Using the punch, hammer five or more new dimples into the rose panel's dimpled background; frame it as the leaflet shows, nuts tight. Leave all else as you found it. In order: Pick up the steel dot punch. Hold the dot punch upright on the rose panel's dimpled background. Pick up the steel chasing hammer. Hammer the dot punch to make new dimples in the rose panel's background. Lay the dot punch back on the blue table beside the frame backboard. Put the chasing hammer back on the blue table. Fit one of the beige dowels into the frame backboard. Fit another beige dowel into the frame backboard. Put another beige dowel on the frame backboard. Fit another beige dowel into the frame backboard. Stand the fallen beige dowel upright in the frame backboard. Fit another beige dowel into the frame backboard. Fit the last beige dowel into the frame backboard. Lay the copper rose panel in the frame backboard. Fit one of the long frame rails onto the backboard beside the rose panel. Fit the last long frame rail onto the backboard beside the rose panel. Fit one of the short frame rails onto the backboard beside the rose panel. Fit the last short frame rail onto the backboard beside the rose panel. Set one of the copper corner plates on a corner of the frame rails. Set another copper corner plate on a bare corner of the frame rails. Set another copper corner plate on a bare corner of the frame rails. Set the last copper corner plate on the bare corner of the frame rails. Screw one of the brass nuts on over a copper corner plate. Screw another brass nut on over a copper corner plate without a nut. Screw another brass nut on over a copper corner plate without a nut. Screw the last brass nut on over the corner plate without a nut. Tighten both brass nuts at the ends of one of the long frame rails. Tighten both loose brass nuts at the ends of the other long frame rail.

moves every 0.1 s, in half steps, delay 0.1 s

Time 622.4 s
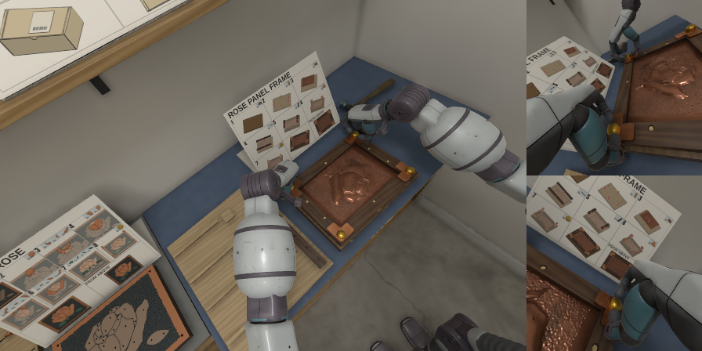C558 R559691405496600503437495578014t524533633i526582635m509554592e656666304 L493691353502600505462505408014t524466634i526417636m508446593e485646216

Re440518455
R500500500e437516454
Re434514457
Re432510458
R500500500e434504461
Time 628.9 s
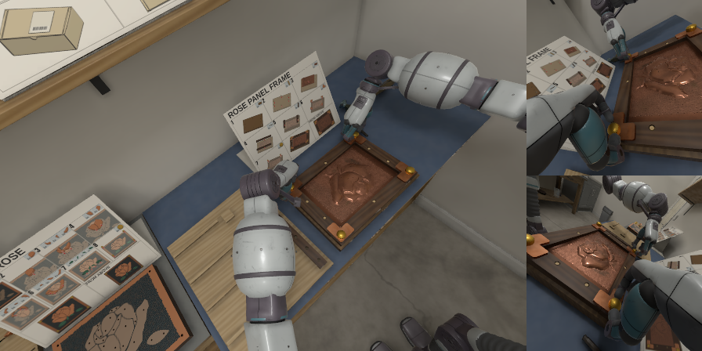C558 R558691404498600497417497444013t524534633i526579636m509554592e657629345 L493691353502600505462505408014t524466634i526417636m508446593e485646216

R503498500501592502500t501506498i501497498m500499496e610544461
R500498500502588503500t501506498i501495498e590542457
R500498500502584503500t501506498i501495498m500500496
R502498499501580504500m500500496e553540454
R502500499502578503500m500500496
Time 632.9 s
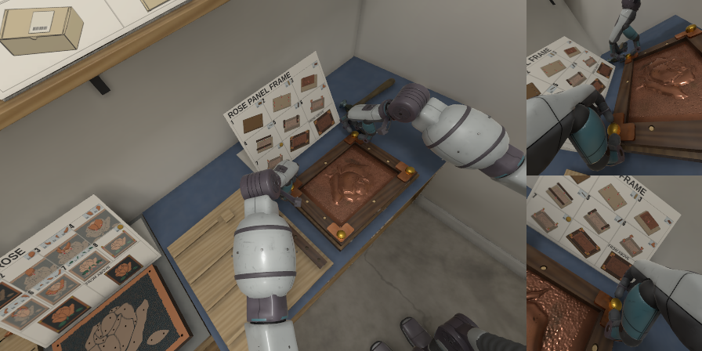C558 R560691404497600503437495578014t524534633i526583635m509554592e661664307 L493691353502600505462505408014t524466634i526417636m508446593e485646215

R498498501e443524455
Re443520455
Re458512469
R500498503
hold
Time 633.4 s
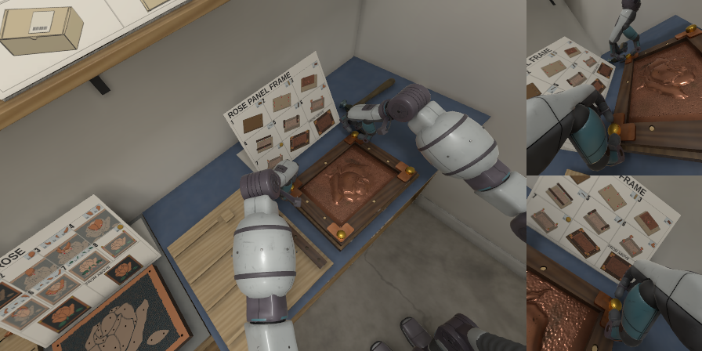C558 R559691404497600504437495577014t524534633i526583635m509554592e649669299 L493691353502600505462505408014t524466634i526417636m508446593e485645216

hold
hold
R499500498
R499500498500478500500
R497500500500438500500
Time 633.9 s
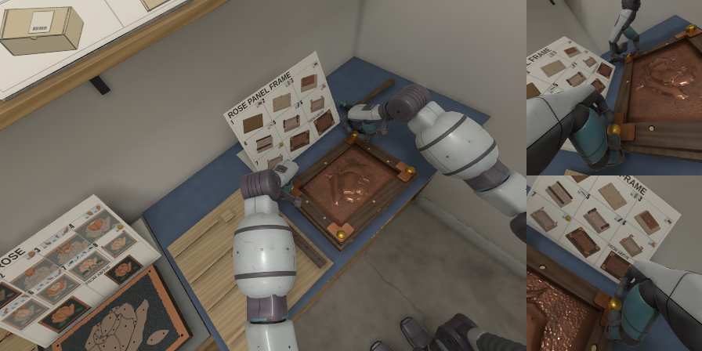C558 R559691404497600504432495573014t524534633i526583635m509554592e651668300 L493691353502600505462505408014t524466634i526417636m508446593e485646216

R499498506500410500500e551454584
R502500506498400501500
R500500503497396502500e505436595
R497498500497392502500
R494498499497390502500
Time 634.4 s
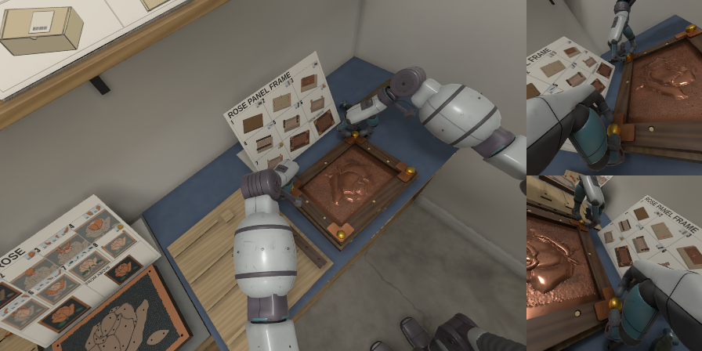C558 R559691404496600501401496491014t524534633i526583635m509554592e656653324 L493691353501600505462505408014t524466634i526417636m508446593e485646216

R496496501498388501500
R497498500497392500500t501501500i500499500
R497496500497428500500i500495500
R498496501497474500500t500501500
R502500499497534500500t500499500i501495500
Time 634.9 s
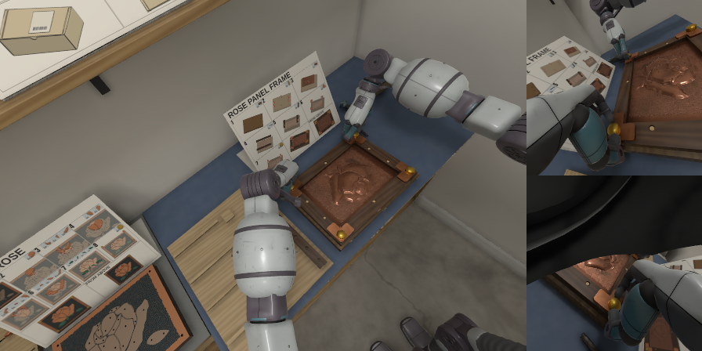C558 R558691404496600497432495427012t524534633i526579635m509554592e641635340 L492691353502600505462505408014t524466634i526417636m508446593e485646216

R503498500499584498500t500501499i500500499e566576442
R507500500499608498500t500505498i500499498m500500497
R506498501501612502500t501507498i501497498m500499496
R503500500501608502500i501496499
R502500499501606502500t501504499i501495499m500500496e528572406
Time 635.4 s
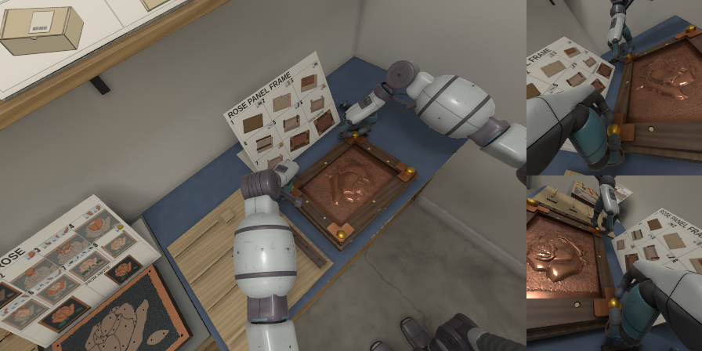C558 R559691404496600499400496508009t524537632i527578634m509554589e658655321 L493691353502600505462505408014t524466634i526417636m508446593e485646216

R502502499503604500500m500500496
R503504498503602500500t501503499i500499500m500500496e470562401
R503504498503602500500i500498499m500500496
R502504496503602500500
R499506496503600498500t502501500i500499500m500501498
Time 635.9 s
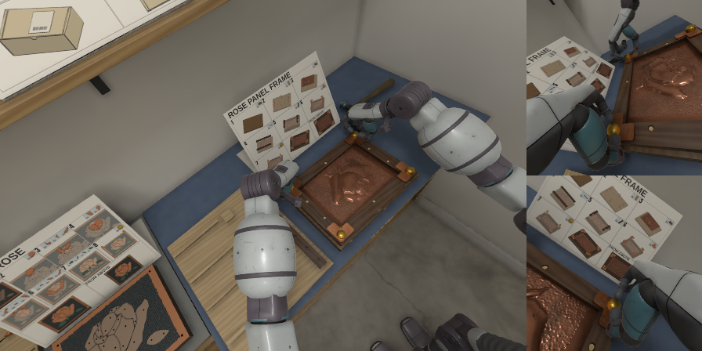C558 R560690404496600503449496586008t524537632i527578634m509554583e647669297 L493691353502600505462505408014t524466634i526417636m508446593e485646216

R500504497502596496500
R499504496502592496500e411496466
R498506497501592494500i500498500m500500502e440484506
R498504497501594494500t500502500i500497500e453472537
R498502497499596496500i500496499e451460555
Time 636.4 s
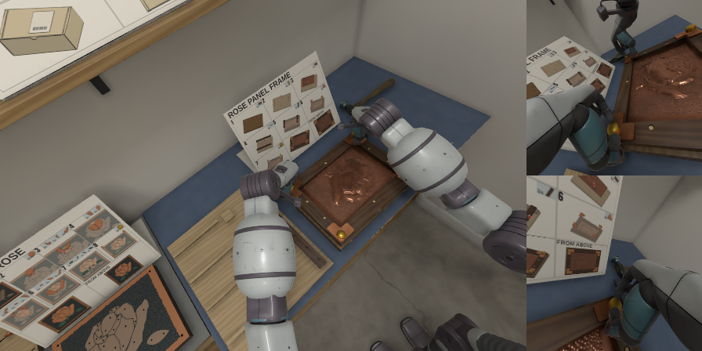C558 R560691403500600504533496594009t524537632i526579635m509554583e626668292 L493691353501600505462505408014t524466634i526417636m508446593e485646216

R498500497499600496500t500503500e449446572
R498502494499602496500m500500499e447436583
R499500496499574496500t500501500i500498500e458448565
R499500498498534497500t500499500i501500500m500500501
R500502500499476498500t501499500i500501500m500500501
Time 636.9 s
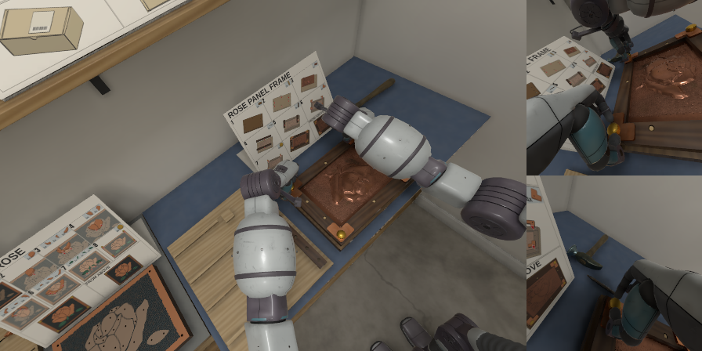C558 R560690403504600503586495550010t523537633i526579635m509554583e616656307 L493691353502600505462505408014t524466634i526417636m508446593e485646216

R503502500499420498500t501499500i500501500e602538497
R506502501500390500500t501498500i500501500
R504500502500382503500t500497500i500501500
R502500503500382503500i500501500e653510519
R500500503500384503500t500499500
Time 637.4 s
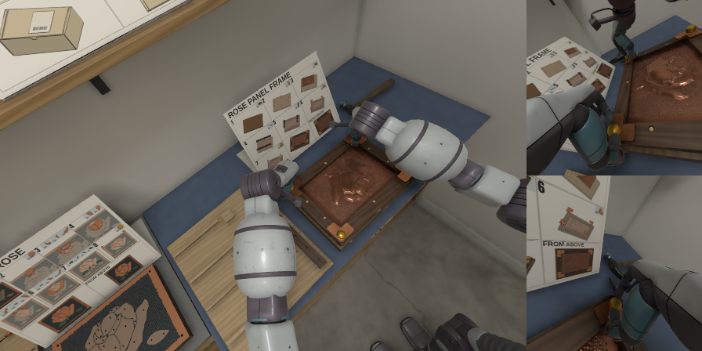C558 R560691404502600505512495599014t524534633i526581635m509555584e649663309 L493690353502600505462505408014t524466634i526417636m508446593e485646216

R498498504500388503500i500501500m500500501
R498500501499392506500m500500504e619456554
R500498503498398507500i499501500m500500506
R502498503496406505500m500500506
R500498503498412504500m500500504
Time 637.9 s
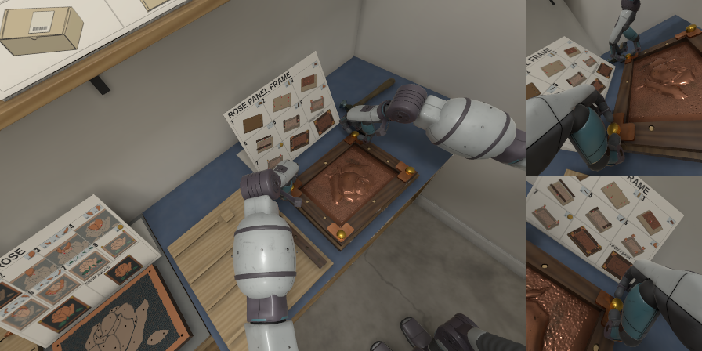C558 R559691404498600504425496566014t524534633i526582635m509554590e676651324 L493691353501600505462505408014t524466634i526417636m508446593e485646215

R500500503498416504500m500500503
R498498504498420504500e493454548
R497496502498420504500
R497498500497416502500e455454550
R498500501496414501500
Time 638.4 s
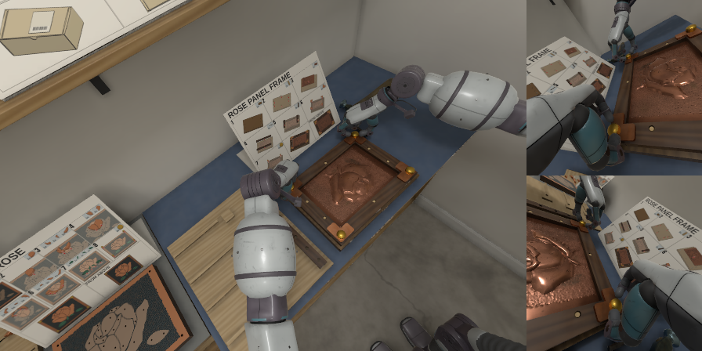C558 R559691404496600501400496494014t524534633i526583635m509554593e673638337 L493691353501600505462505408014t524466634i526417636m508446593e485645216

R497498502498410501500
R494498499498402501500t500500501
R494498499499406498500t500501501i500498500
R494496499499440498500t500505500i501495500
R499496498499486498500t500505500
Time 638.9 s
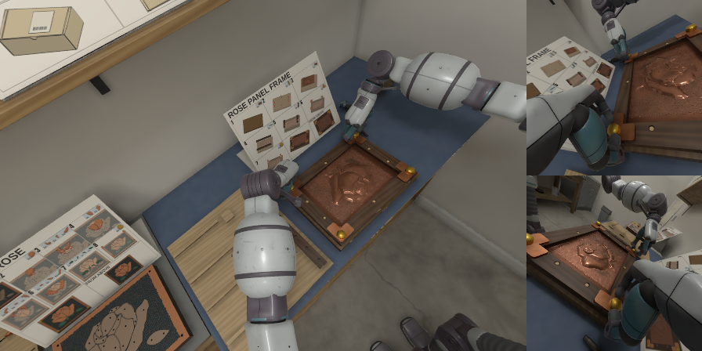C558 R558691404496600497432495427013t524534634i526581635m509554593e649626347 L492691353501600505462505408014t524466634i526417636m508446593e485645216

R503500500499542498500t500501499i500500499
R504500502499584498500t500502499i500500499m500500498
R504500499500594500500t501504498i500498499m500499496e615550461
R503496498501590502500t501505498i501495498
R502496499501586502500t501506498i501494498m500500496e581544451
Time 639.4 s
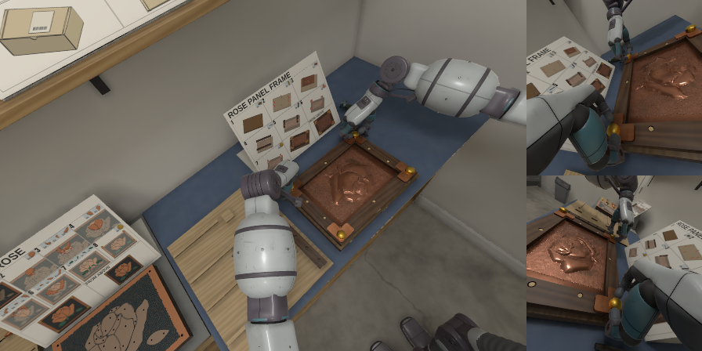C558 R559691404497600499402497482009t524537632i526578634m509554589e670635340 L493690353501600505462505408014t524466634i526417636m508446593e485646216

R502500499500584503500m500500496
R502502499502582503500m500500496
R502504499504580502500m500500496
R500506497501580502500m500500496
R500504497500582500500m500500496e480558443
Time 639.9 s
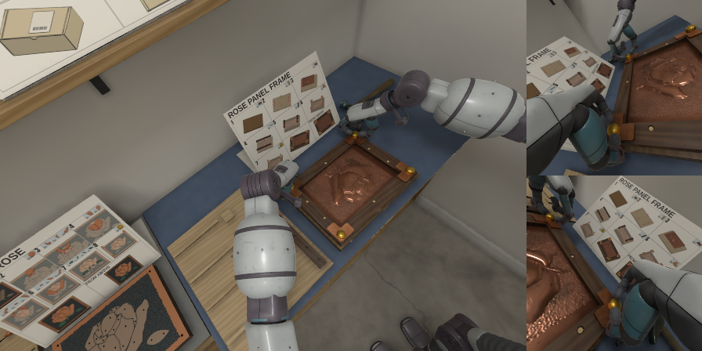C558 R559690404496600502416496555009t523537632i527578634m509554583e679646329 L493691353502600505462505408014t524466634i526417636m508446593e485645215

R502504499502588499500
R500506497503596498500m500501497
R500506497503604498500
R500504497502610496500e382546447
R499504496502614496500
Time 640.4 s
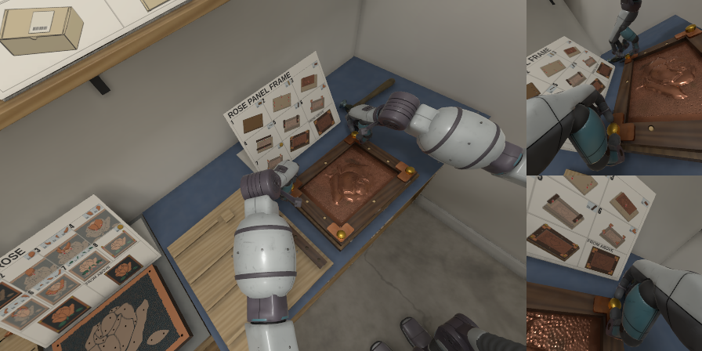C558 R560690404498600504492496600009t522537632i527578634m509555579e659661313 L493691353501600505462505408014t524466634i526417636m508446593e485646216

R496506495502616496500t503503500i500497500m500501500e352508470
R495504496501618494500i500498500m500501501
R495504496500618493500
R495506496500602493500t501502500i500499500m500500501e365454505
R495504496501560494500t499500500i500500499m500499500
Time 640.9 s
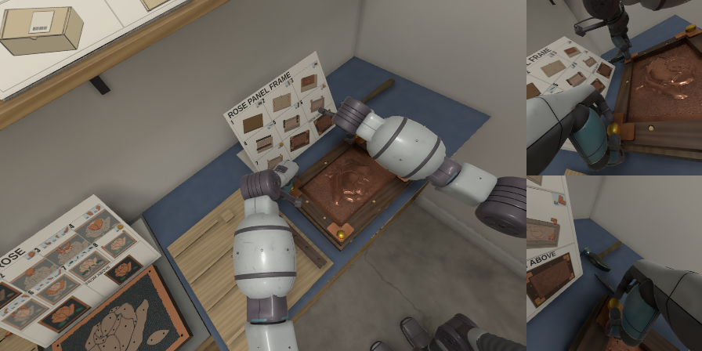C558 R560690403502600503582496558009t524537632i526579634m509556580e620657309 L493691353501600505462505408014t524466634i526417636m508446593e485646216

R499502498501508494500t499499500i500500499m500500499
R503504500500446497500t499498500m500500499
R504502502500402500500i500501500e626542497
R506500501501386502500t500498500
R502498503501384502500t500498500i500501500e655516515
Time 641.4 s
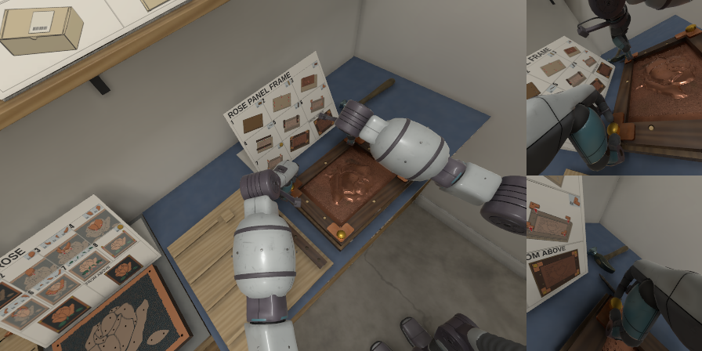C558 R560691404503600505543495590012t523535632i526580634m509555579e639662309 L493690353502600505462505408014t524466634i526417636m508446593e485646216

R500502503500384503500
R500500503498384504500i500501500m500499501
R498498501499388506500t501500501i500501501m500499507e629460547
R500496503499400506500
R502498503499438506500i500501501m500500508
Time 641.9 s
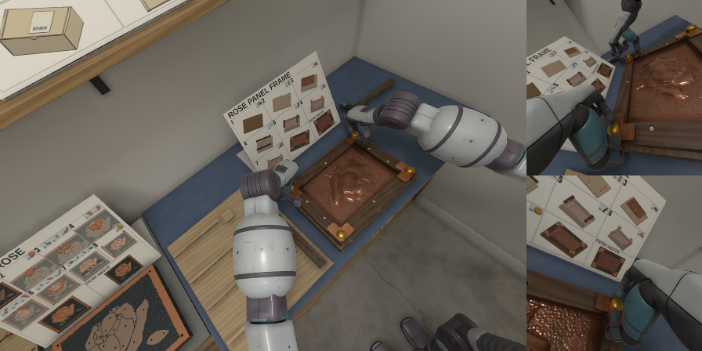C558 R559691404500600505445496584014t523534633i526582635m509554585e672654320 L493690353501600505462505408014t524466634i526417636m508446593e485645216

Rm500500506
Rm500500505
Rm500500504
hold
Rt501500500
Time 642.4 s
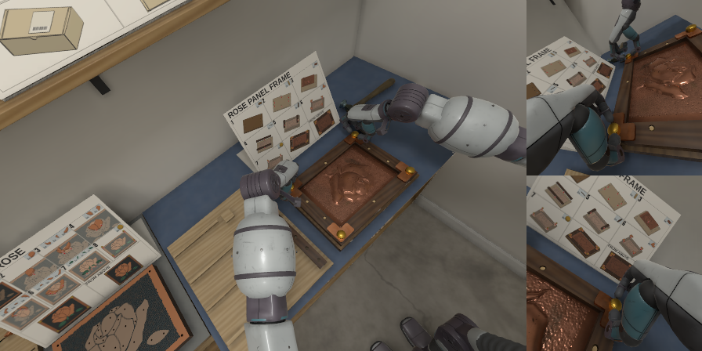C558 R559691405497600504438495578014t523534633i526582635m509554592e675653322 L493691353502600505462505408014t524466634i526417636m508446593e485645216

hold
hold
hold
Re494508492
Re478526474
Re465538459
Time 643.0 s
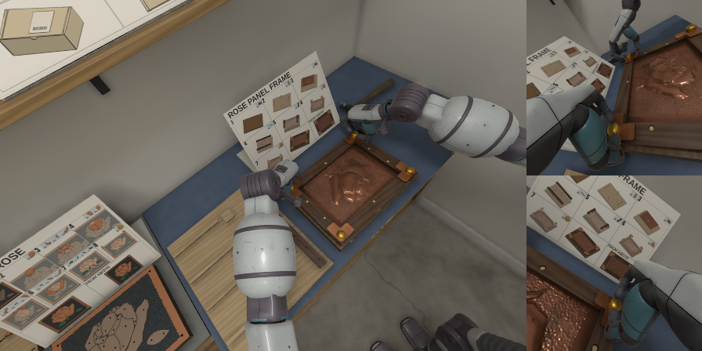C558 R559691405497600504437495578014t524534633i526582635m509554593e673655319 L493691353502600505462505408014t524466634i526417636m508446593e485646216

R500500500e456538453
R501498502502500499500e453534453
Re449532453
Re446532453
Re444528454
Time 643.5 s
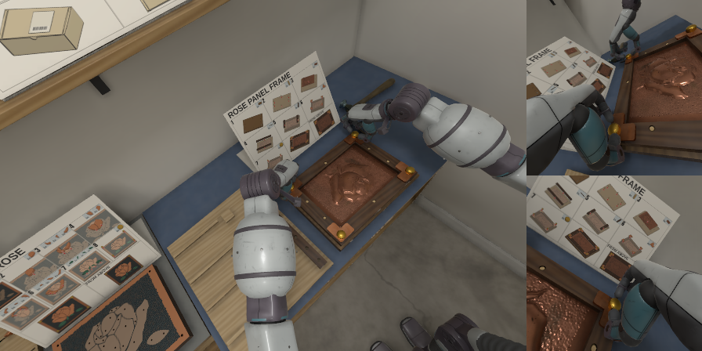C558 R560691404497600504437495578014t524534633i526582635m509554593e660665307 L493691353502600505462505408014t524466634i526417636m508446593e485646215

Re443524455
Re438520456
R500500500e437516457
Re453510470
hold
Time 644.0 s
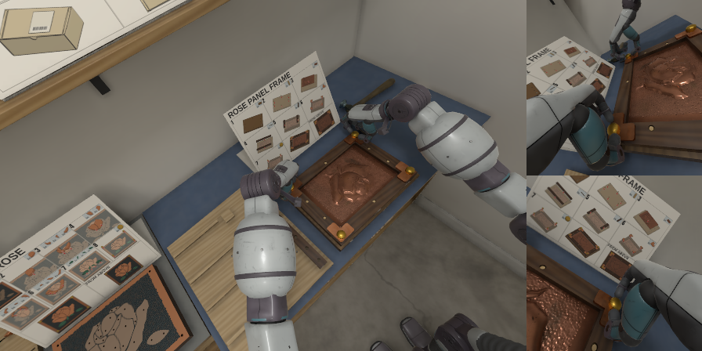C558 R560691404496600504437495578014t524534633i526582635m509554593e645670296 L493691353501600505462505408014t524466634i526417636m508446593e485645216

hold
R501500502
hold
hold
R497502500500458500500
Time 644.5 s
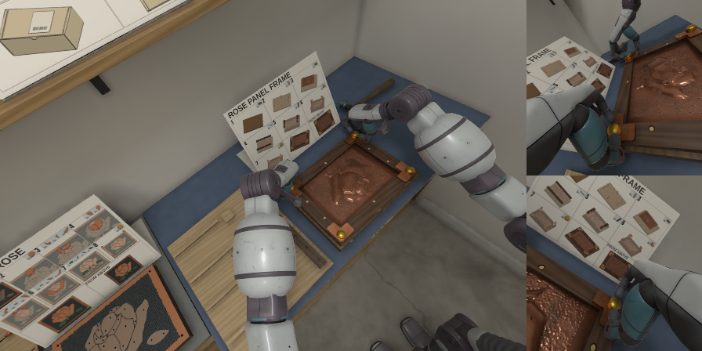C558 R560691405497600504437495578014t524534633i526582635m509554593e645670296 L493691353501600505462505408014t524466634i526417636m508446593e485646216

R496502501500416500500e557466577
R502498506500400500500
R500500503498394501500e523438602
R498500501497388502500
R496498501497386502500
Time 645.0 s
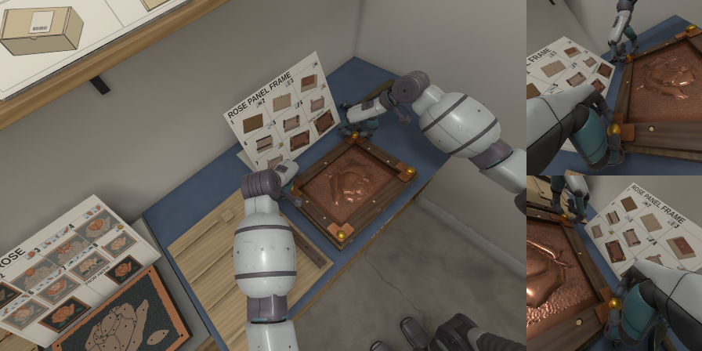C558 R559692404497600502400496509014t524534633i526582635m509554593e653656320 L493691353501600505462505408014t524466634i526417636m508446593e485646216

R496496501496386501500e437404600
R496496501497386500500
R497496500497414500500t500504500i500497500
R500496500497458500500t500501500i500495500
R502500499497518500500
